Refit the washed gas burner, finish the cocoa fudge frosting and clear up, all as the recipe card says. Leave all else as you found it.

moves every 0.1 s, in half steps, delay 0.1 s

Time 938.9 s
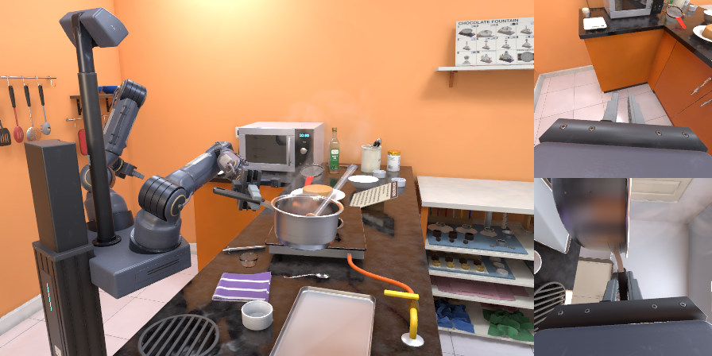C514 R491573475518508402516402495014e458567607 L356604688547554569580507440016e372511631

R425528475498536496500e540604485
R425532478498538496500e537596477
R424534482497538494500
R427536488497536494500
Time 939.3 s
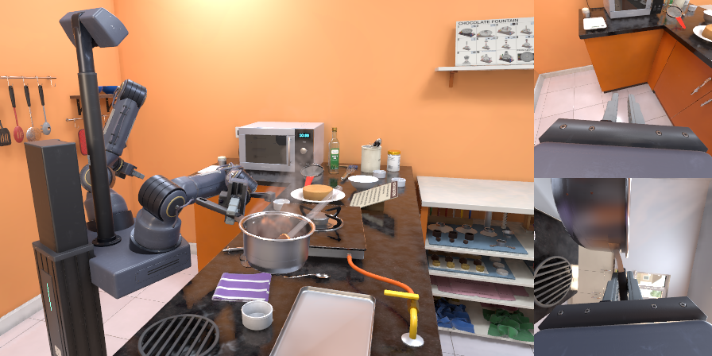C514 R475580470489508401515402490014e467587604 L356604688547554570580507440016e372511631

R426540492497538494500
R428542496496538496500
R431542499496536496500e512556475
R429546503496538496500e513530480
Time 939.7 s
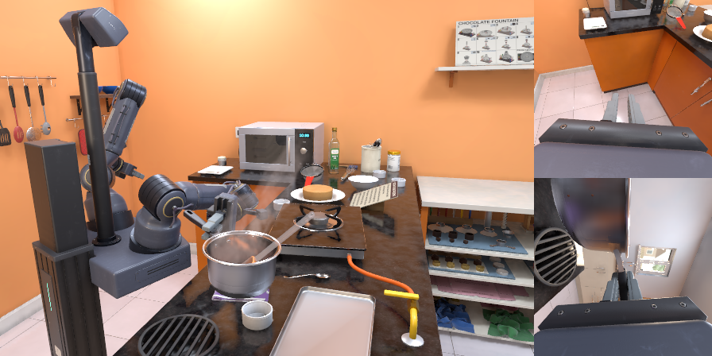C514 R460589469462508408511401487014e471603598 L356604688547554570580507440016e372510631

R432546506496538496500e517512481
R432546506496536496500e520508478
R434550507496534496500e521508476
R439552507496534496500e524510473
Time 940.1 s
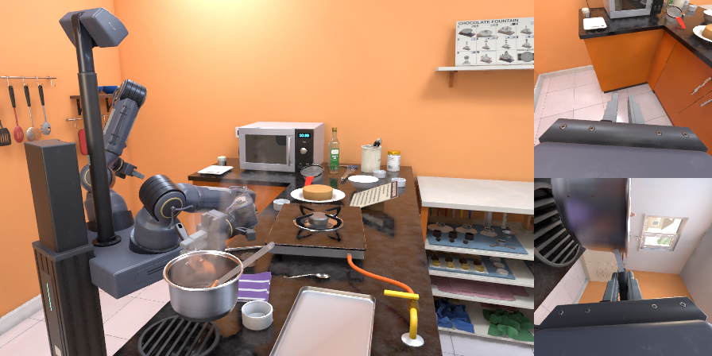C514 R445600470438508422507401485014e476606593 L356604688547554569580507440016e372511631

R452556505496526496500e517520472
R470562500496516496500e510518482
R487554499496506499500e504508493
R493538502e499502501
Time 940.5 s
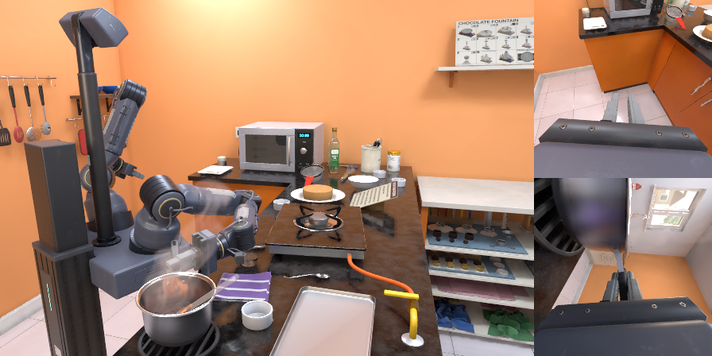C514 R437613471426508434504401483014e480608588 L356604688547554569580507440016e372511630

R496518504494500497500e494504503
Re496504502
R499500499
hold
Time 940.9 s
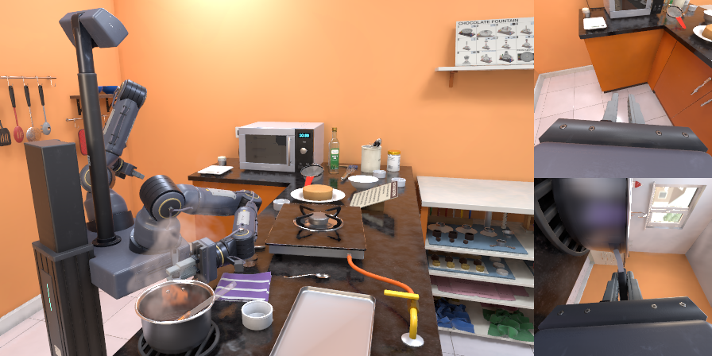C514 R437617471425507434504401486014e480608588 L356604688547554569580507440016e373511630

hold
hold
hold
hold
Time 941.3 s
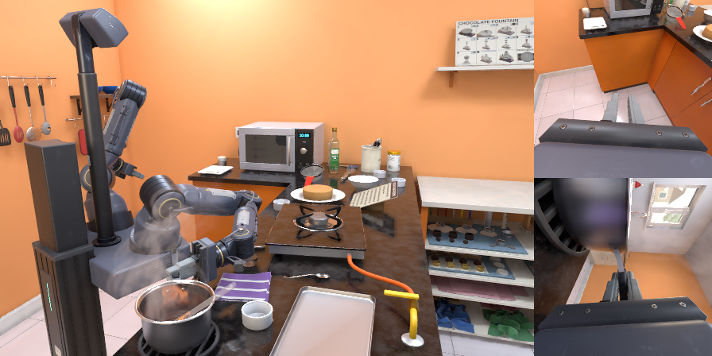C514 R437617471425507434504401486014e480608588 L356604688547554569580507440016e373511630

hold
hold
R499502499500500500540
R499502499500500500540
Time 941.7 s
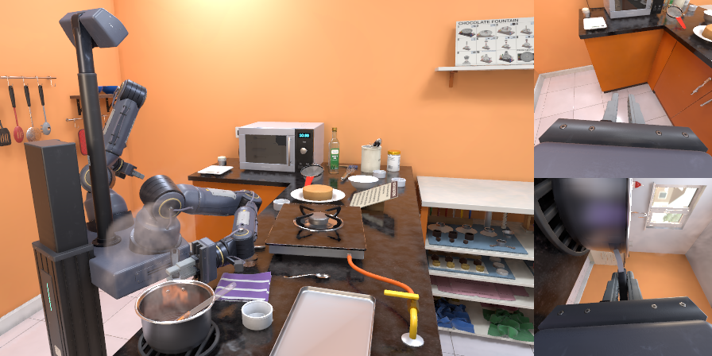C514 R437617471425507434504401486014e480608588 L356604688547554569580507440016e373511630

R499500499500500500540
R500500497500500500540
R500498497500500500540
R499498499501500499539
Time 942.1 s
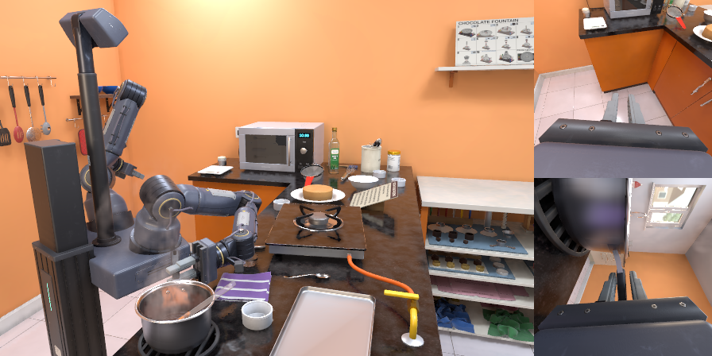C514 R437617471425507434503401486031e480609588 L356604688547554569580507440016e373511630

hold
hold
hold
hold
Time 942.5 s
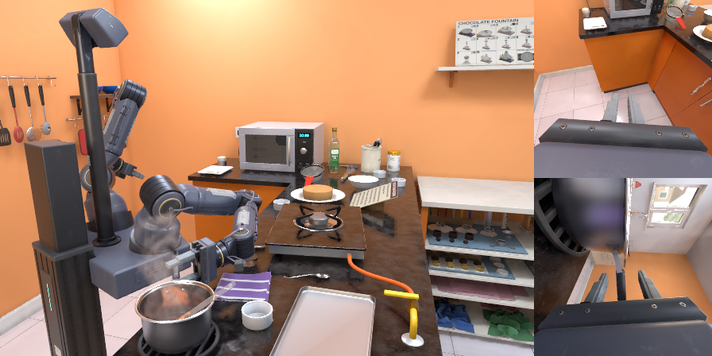C514 R437617471425507434503401486054e480608588 L356604688547554569580507440016e373511630

hold
hold
hold
hold
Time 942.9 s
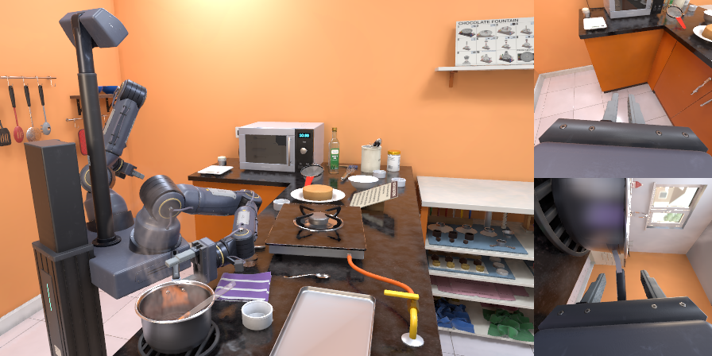C514 R437617471425507434503401486063e480608588 L356604688547554569580507440016e373511630

R504500504
R516498515
R534496528
R547494540
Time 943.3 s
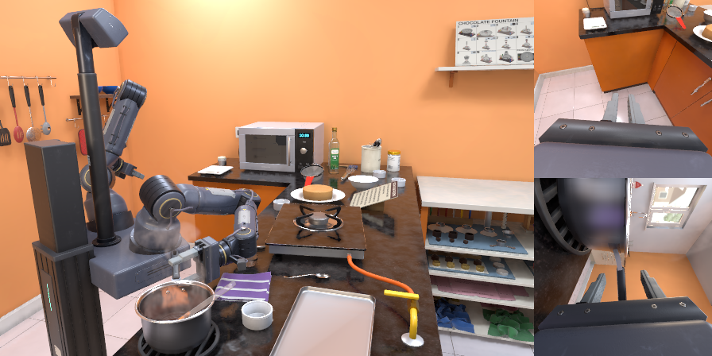C514 R439617474425507434503401486063e479608589 L356604688547554569580507440016e373511630

R553494537501502493500
R548494525503504484500e501464511
R540494507506504476500e515458498
R535494497508504470500e524450489
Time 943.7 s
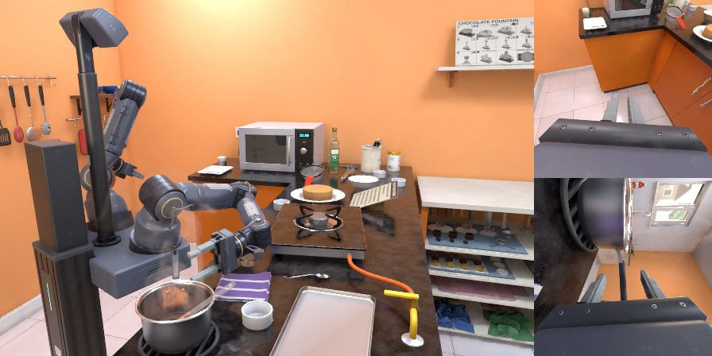C514 R450616480425514435495401484063e476602594 L356604689547554569580507440016e372511630

R533494490508506467500e532440480
R530494484508506464500e531436477
R530494482508506464500
R530492482508506464500
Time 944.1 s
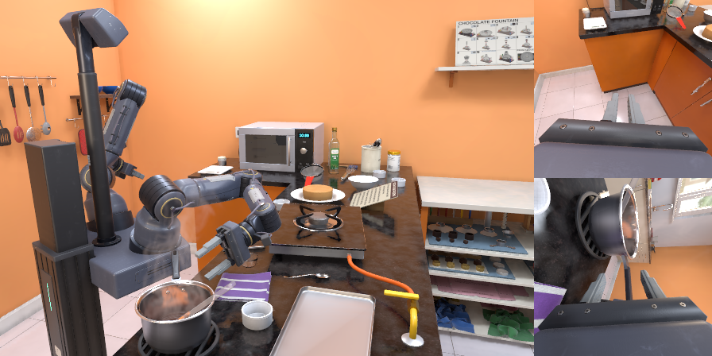C514 R458615478429537440470407479063e482590591 L356604688547554569580507440016e372511630

R530494484508506464500
R532496483508506461500
R533498481508506461500
R532500483508506464500
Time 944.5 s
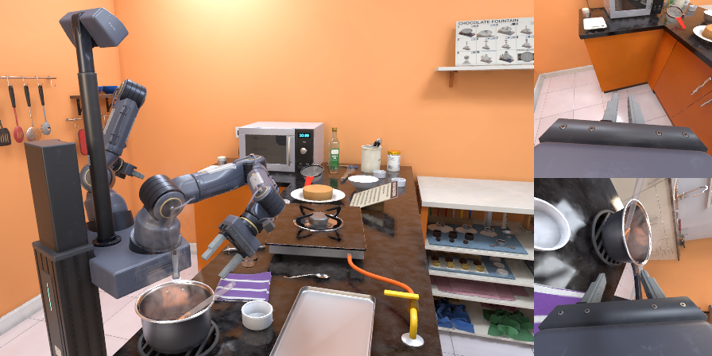C514 R465614475439558446445420476063e487575584 L356604688547554570580507440016e372511631

R533502484508506464500e507444471
R533504484507506463500e506450470
R535506483508506461500e504448469
R535508483508506461500
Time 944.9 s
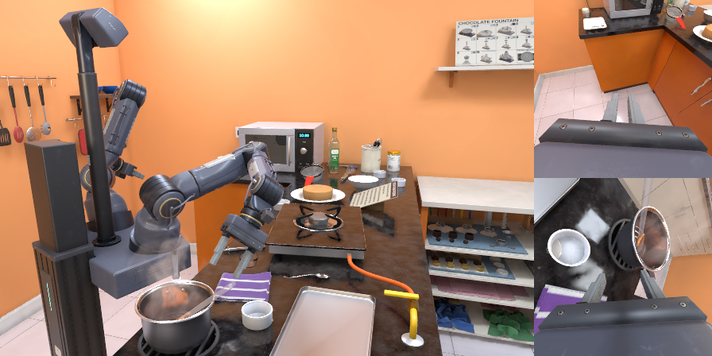C514 R472614472455575452425439475063e489563577 L356604688547554569580507440016e372511630

R536510484510504463500
R537512483510504463500
R536512481508506464500
R537512483507506463500
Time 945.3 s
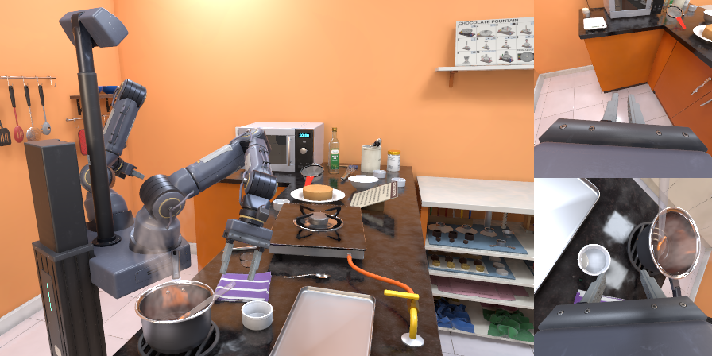C514 R480617468476588459410464475063e489551569 L356604688547554570580507440016e372510631

R538514485508506461500
R535512486510506463500e489454455
R529508486507506469500
R522504488505504477500
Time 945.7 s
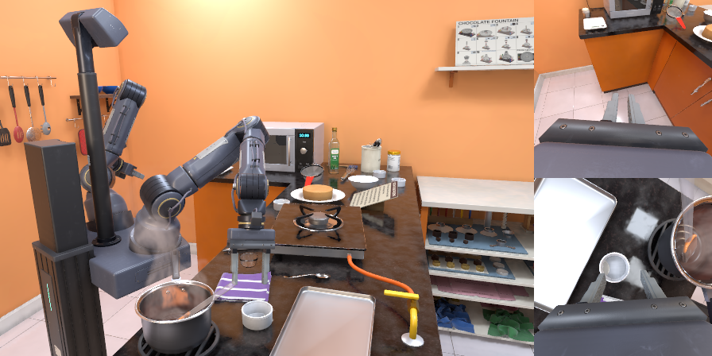C514 R488620465499594465403491478063e487541560 L356604688547554569580507440016e372511630

R512502492502502486500
hold
hold
hold
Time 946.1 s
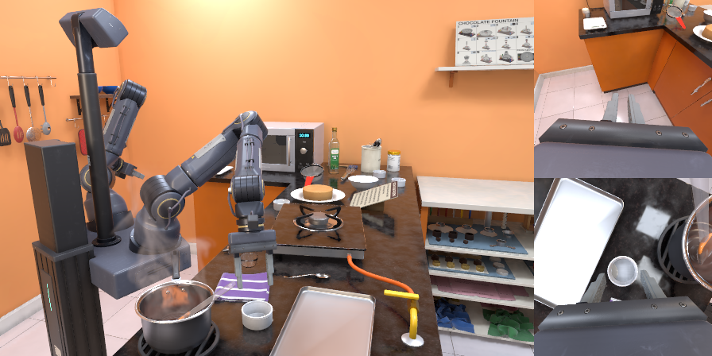C514 R491620463507594466402500480063e486536556 L356604688547554569580507440016e373511630

hold
hold
R497498500500500500532
hold
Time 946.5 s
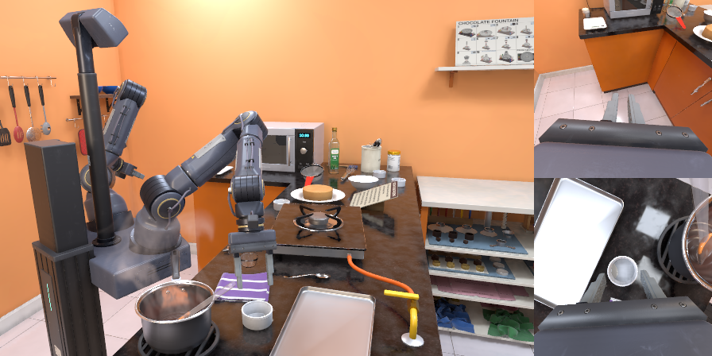C514 R491620463506594466402499480063e486536556 L356604688547554569580507440016e373511630

R499500499
R499500499
hold
hold
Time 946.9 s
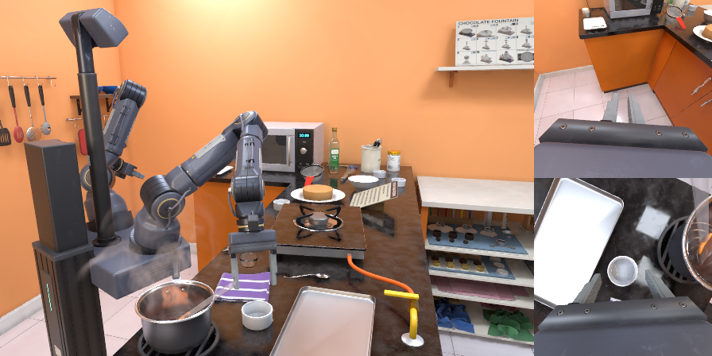C514 R491620463506594466402499480087e486537556 L356604688547554569580507440016e373511630

hold
hold
R499506499
R500518497
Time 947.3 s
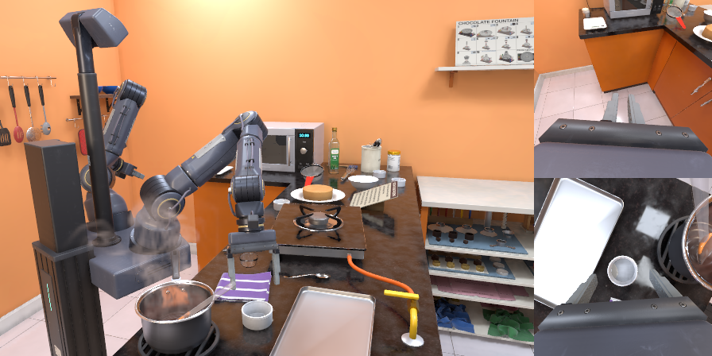C514 R491620463506594466402499480095e486536556 L356604688547554569580507440016e373511630

R501536496501500499500
R504556496
R504564496e523522475
R501556496e522524479
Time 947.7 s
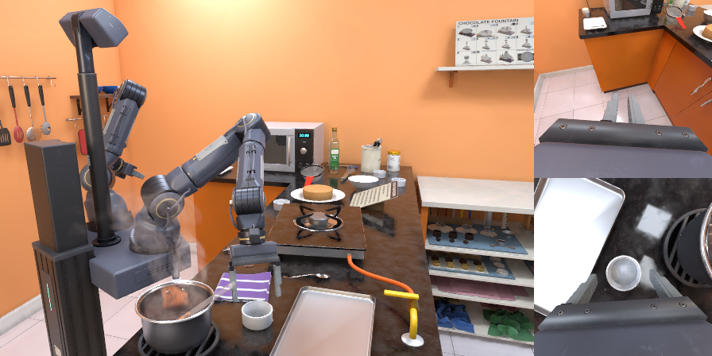C514 R492630463507594467402500480095e488538552 L356604688547554569580507440016e373511630

R501544496e517520481
R498532496e512514484
R498520496e507510490
hold
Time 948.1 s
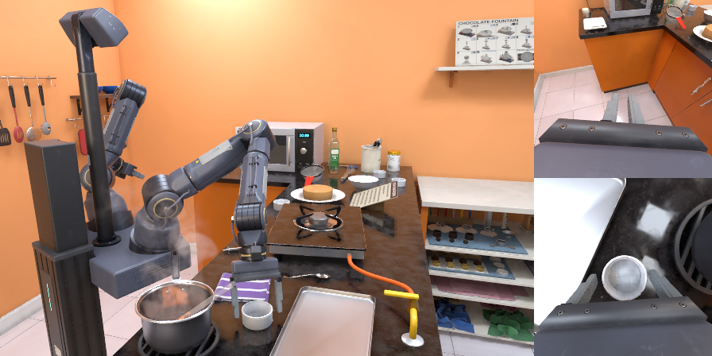C514 R492639462507594466402500480095e492542548 L356604688547554570580507440016e372510631

hold
R499498501
hold
hold
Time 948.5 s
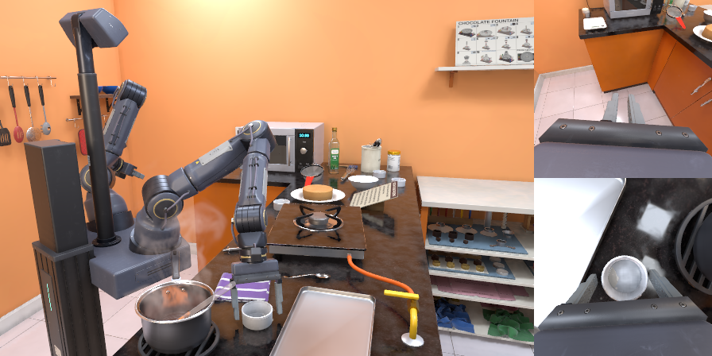C514 R492639462507594466402500480095e492543548 L356604688547554569580507440016e373511630

hold
R499498499500500500494
hold
hold
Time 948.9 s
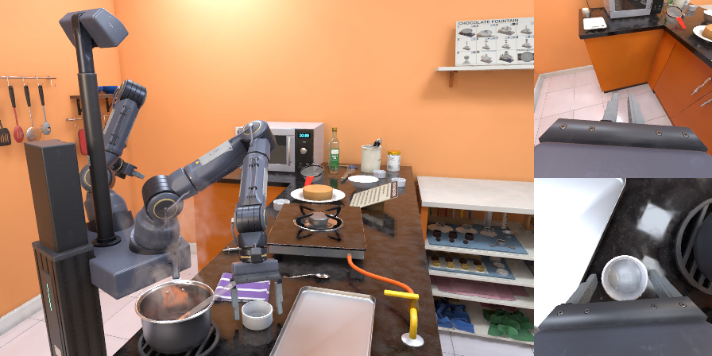C514 R493639462507594466402500480095e492543548 L356604688547554569580507440016e373511630

hold
hold
hold
hold
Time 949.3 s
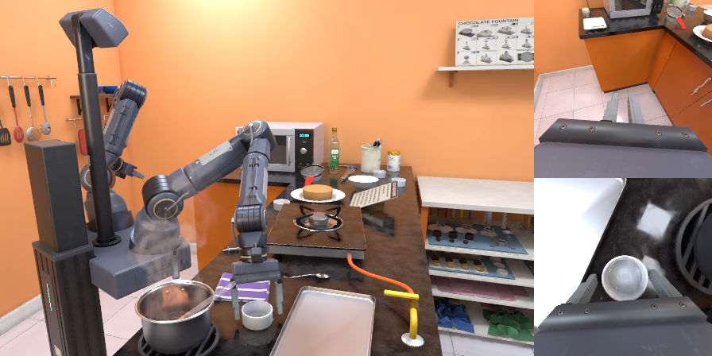C514 R493639462507594466402500480095e492543548 L356604688547554569580507440016e373511630

hold
R497500500500500500494
R497500500500500500494
R497498500501498499494
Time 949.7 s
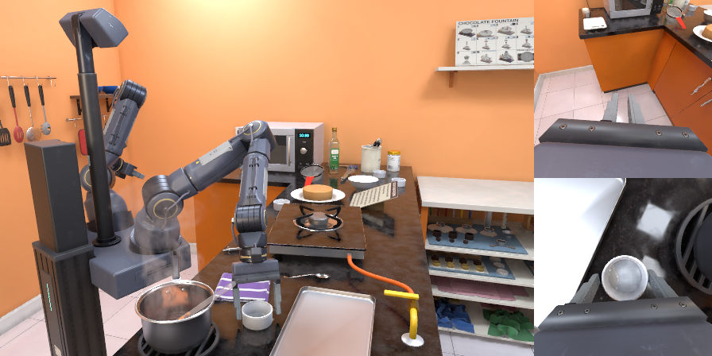C514 R493639462507594466402500480082e492543548 L356604688547554569580507440016e373511630

R497498497501500499494
R497498497500500500494
R499500499500500500494
hold
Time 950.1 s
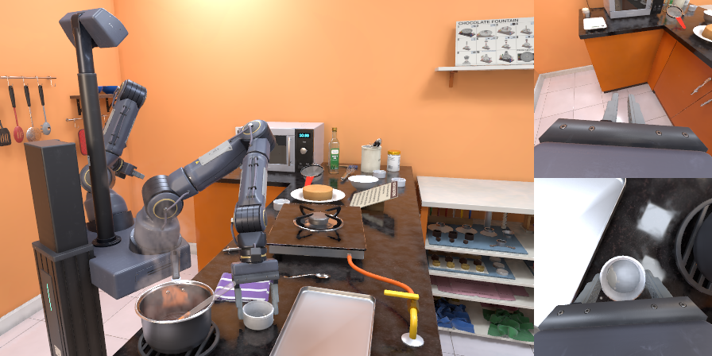C514 R492639462507594467402500479075e492543547 L356604688547554569580507440016e373511630

R497500500500500500494
R497490500500500500494
R499474499
R499458504500498500500
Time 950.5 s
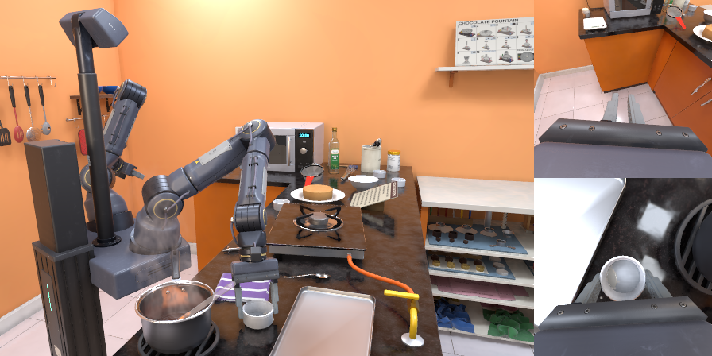C514 R492638462507594467402500479074e492542548 L356604688547554569580507440016e373511630

R501444514500494500500
R503446535500486500500e468468544
R506460562500476500500e459466560
R508474583500468500500e447466568
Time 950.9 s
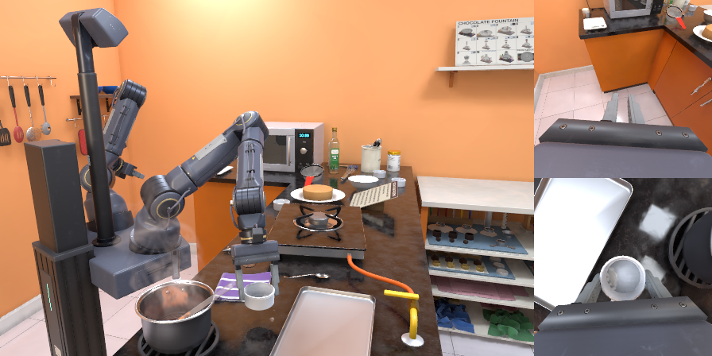C514 R493628467510594467404500472074e487536554 L356604688547554570580507440016e373511630

R510480596500464500500e437466572
R511482601500462500500e430472574
R510484599500462500500e430478569
R510484599500462500500e424482566
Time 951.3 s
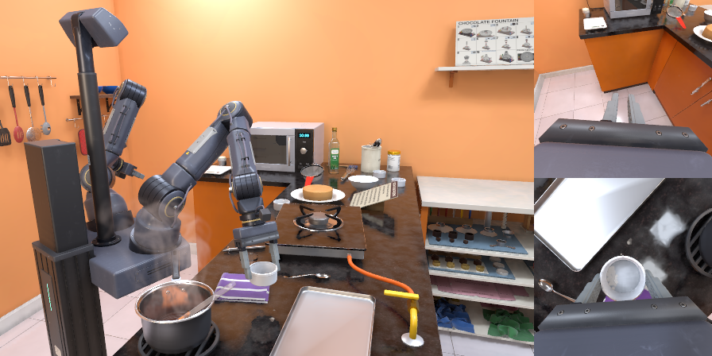C514 R496624488518594471415500448074e474529569 L356604688547554570580507440016e372510631

R512484600500462500500e422488565
R511484601503462500500e422492559
R512484600503462500500
R513484598500462500500
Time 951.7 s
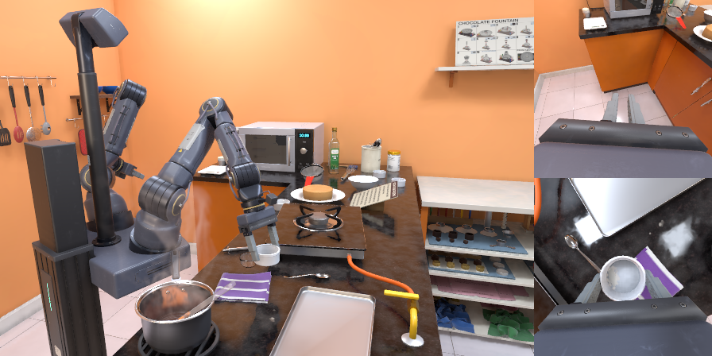C514 R499620510525594477433500426074e457527583 L356604689547554570580507440016e372511630

R511484601500462500500
R509484600500462500500
R512484600501462499500e426504528
R510484599501462499500e433506523
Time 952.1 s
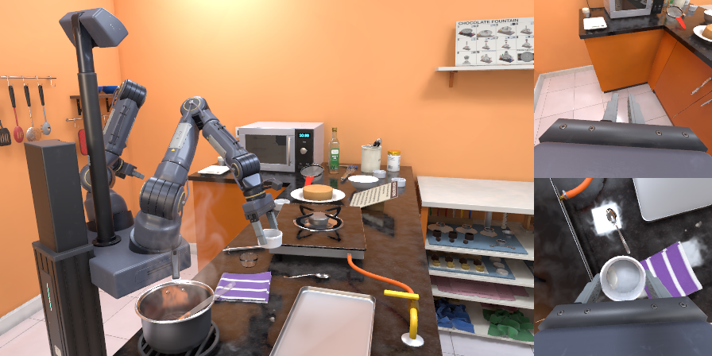C514 R501617532531594485457500410074e439526592 L356604689547554569580507440016e372511630

R511484601501462501500e437504516
R511484601501462501500e444502508
R511482601500462500500e446502505
R511482601501462499500e455500502
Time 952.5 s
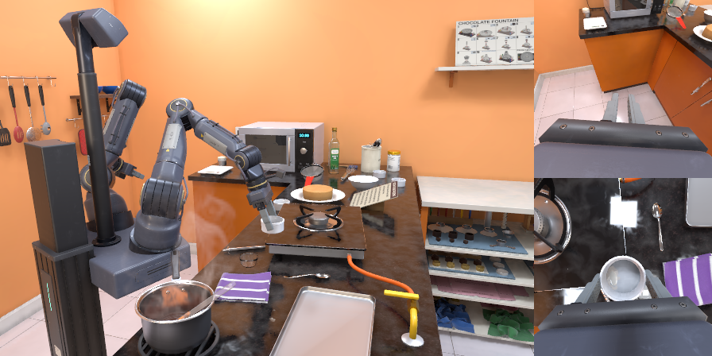C514 R504614554533594494483500401074e426528596 L356605689547554569580507440016e372511630

R509482600501462499500e465500500
R509484600503462500500e473500500
R509484600500462500500
R510484599500462500500
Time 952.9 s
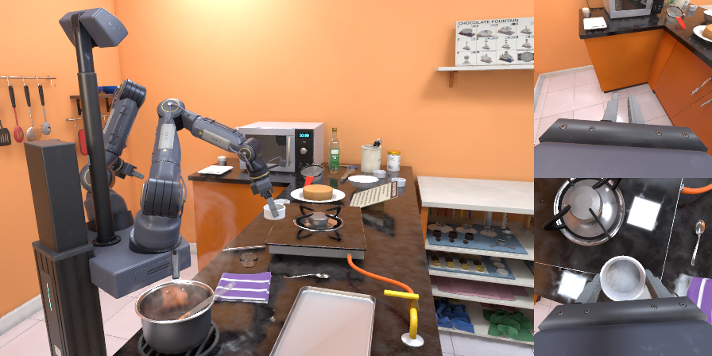C514 R506611576534594504512500401074e417528597 L356605689547554569580507440016e372510631

R509482600500462500500
R509482600503462500500e501498499
R508484599503462500500e506502503
R509484597501462499500
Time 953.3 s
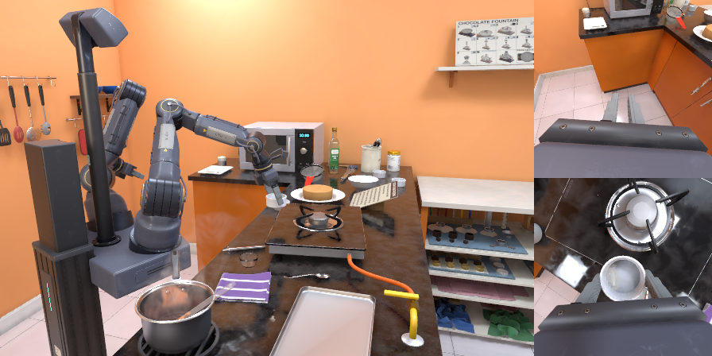C514 R508607598531594513539500408074e416528596 L356604689547554569580507440016e372511630

R509482600500462500500
R509482597500464500500
R508482599503462500500e527510509
R506482600503462500500
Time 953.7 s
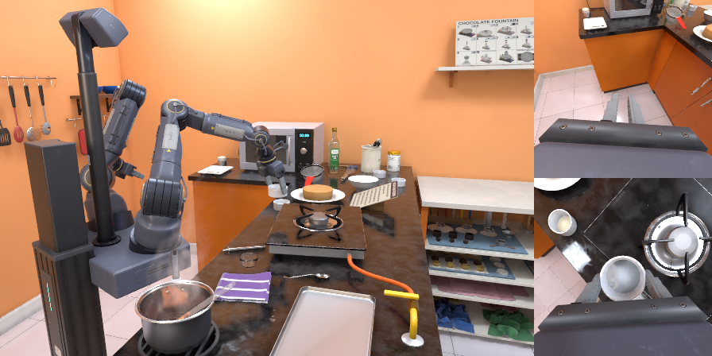C514 R510604619526594521563500422074e419528597 L356605689547554569580507440016e372510630

R506484600501462499500
R508484599501462499500
R508482599500462500500e546524515
R507484582501468501500e543526515
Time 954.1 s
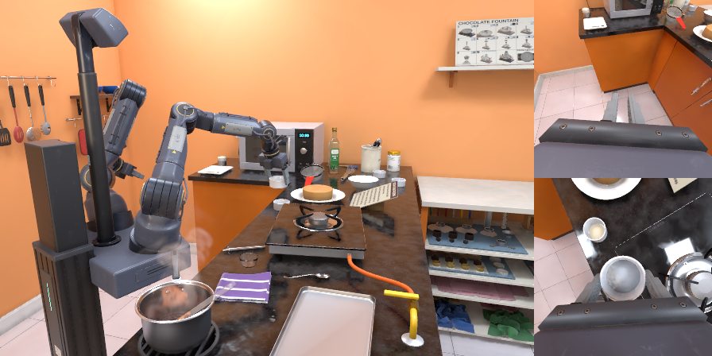C514 R512601641520594528582500443074e426531599 L356604689547554569580507440016e372511630

R504490558503476500500
R502492531501486499500
R499494513
hold
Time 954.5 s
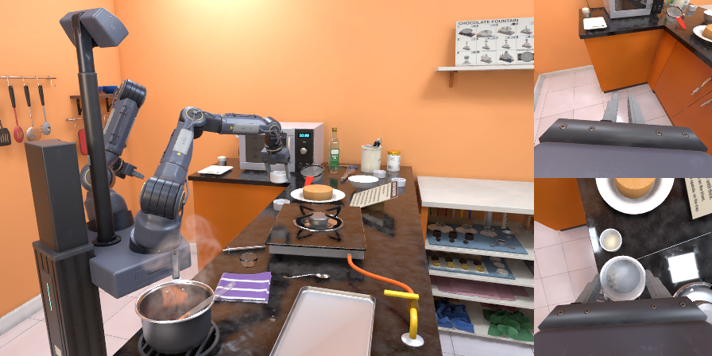C514 R512599653515594531590500456074e433535601 L356605689547554569580507440016e372510631

hold
hold
hold
R501498496
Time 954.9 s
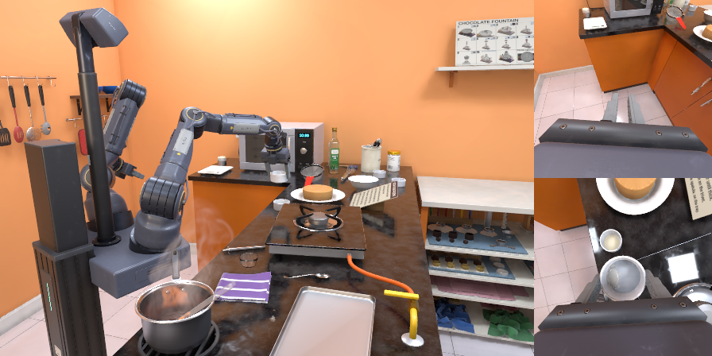C514 R513599653515594531590500456074e433536602 L356605689547554569580507440016e372510631

hold
hold
hold
B498500496
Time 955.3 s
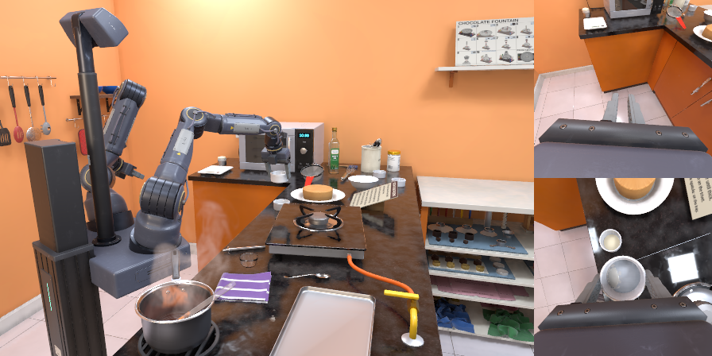C514 R513599653515594531590500456074e433535602 L356605689547554569580507440016e372510631

B493499485
B486498470
B479497455
B474497442
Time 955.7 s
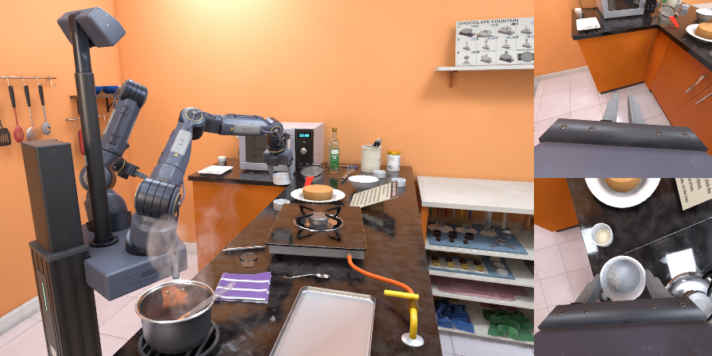C514 R516599641517594530587500451074e433535596 L361605686551555566576507436016e374510628

B470497433
B468497430
R499498499 B467497429
B468497430
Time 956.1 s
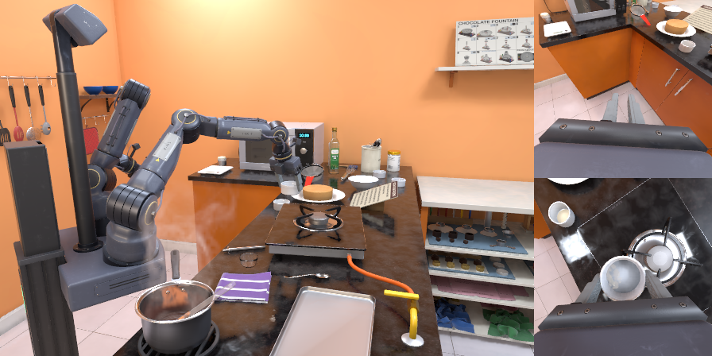C514 R522599601523594526576500435074e432535575 L379605675563554555562507422016e380510617

B472497437
B478498450
B484498464
B490499479
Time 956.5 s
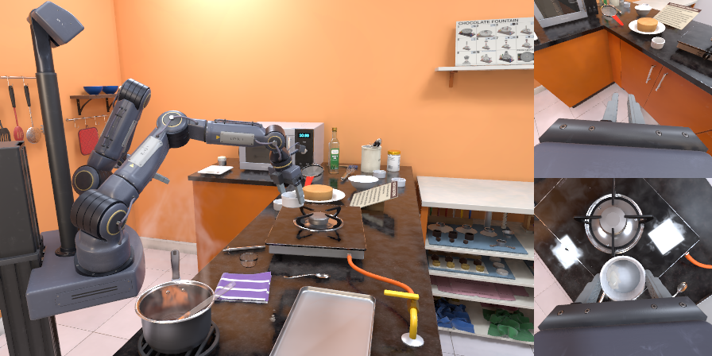C514 R521599565527594522563500423074e428535554 L393604663572554544548507413016e384510605

B496498489
B500494486
B502486473
B501479457
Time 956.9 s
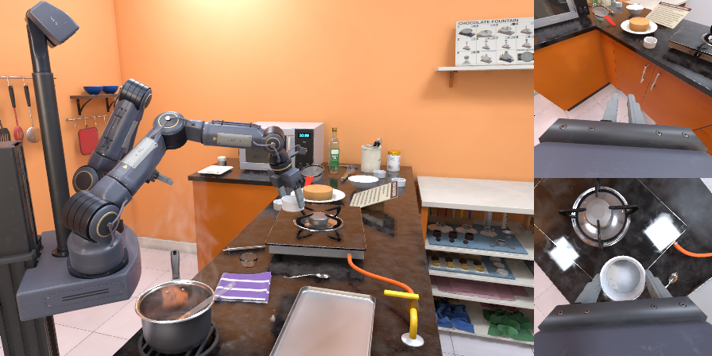C514 R521599556528594520560499420074e427536548 L398605660574554540543507410016e386510601

B501473444
B501469435
B501466430
B500465428
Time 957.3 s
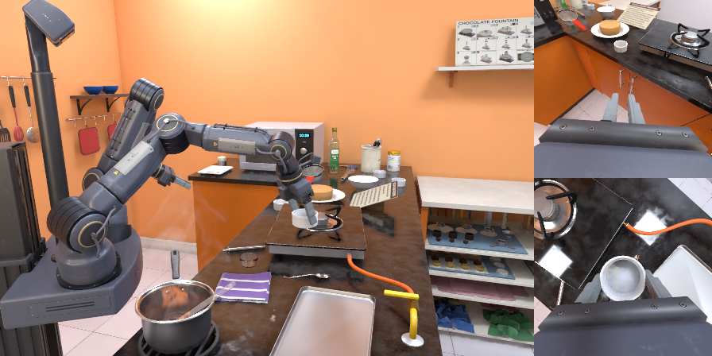C514 R527599515531594515545500411074e432535526 L424605638580554527527507404016e399510585

B500467431
B501470437
B501476449
B501482463
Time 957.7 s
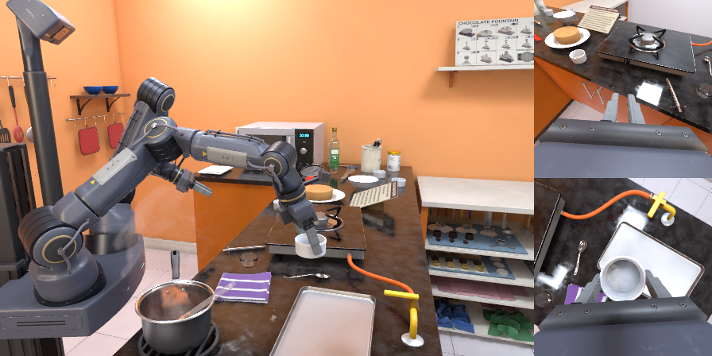C514 R525599468533594509527500404074e433535497 L447604609583554511508507401016e414510561

B500489476
hold
hold
hold
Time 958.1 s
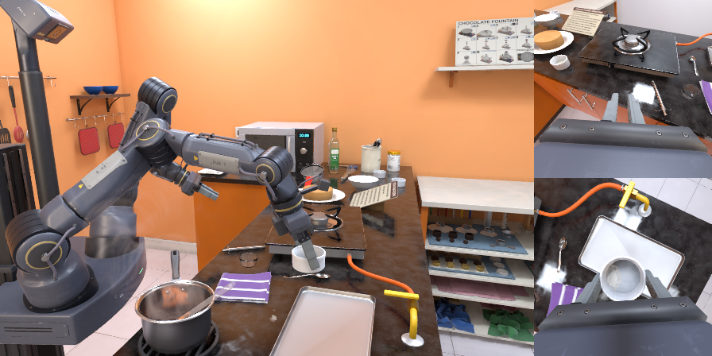C514 R522599455534594507521500402074e432535486 L453604600584554506503507400016e418510552

hold
hold
hold
hold
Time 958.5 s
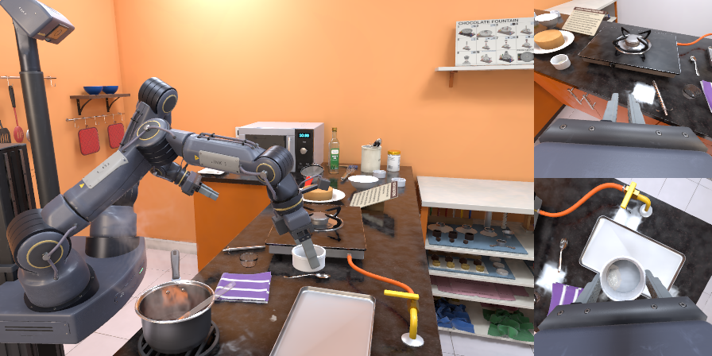C514 R522599455534594507521500402074e433535486 L453605601584554506503507400016e418510552

hold
R497516497
R498536496
R498568496
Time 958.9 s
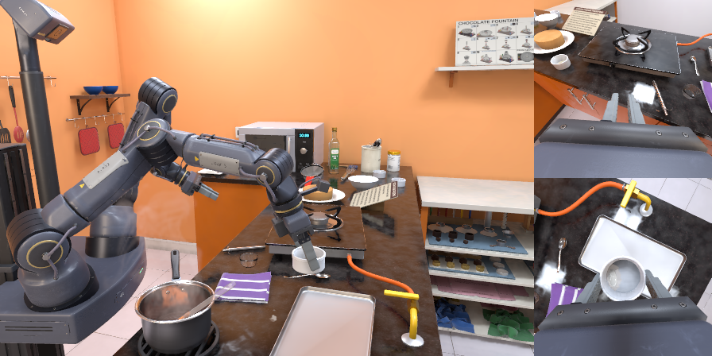C514 R522601455534594507521500402074e433536486 L453604601584554506503507400016e418510552

R500592494e523536507
R498606493500502500500e527546509
R498604493e527546503
R498598496e525542499
